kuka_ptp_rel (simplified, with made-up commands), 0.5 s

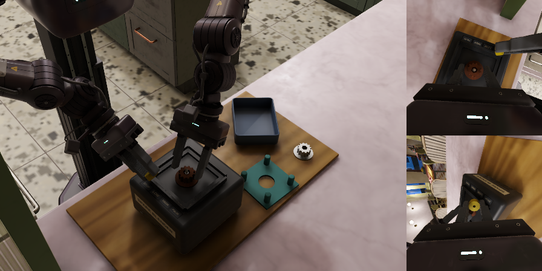R joints 109 61 -133 129 -19 -41 -163, 521 -163 172, 75 20 -63, -56 -31 -77, 25. L joints 104 13 -118 83 -34 16 -84, 565 -93 165, 15 -50 -86, -96 -28 0, 47. Torso joints 866. Base. Camera 1005 -466 904, -49 46 -74, 68 73 1

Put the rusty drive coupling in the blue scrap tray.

R: PTP_REL {A1 -0.84, A2 -0.51, A3 -0.34, A4 -0.74, A5 1.38, A6 -0.08, A7 -0.79}
R: GRIP(0.0)
L: PTP_REL {A1 -1.44, A2 -0.54, A3 -0.58, A4 -1.07, A5 0.82, A6 -0.49, A7 -0.68}
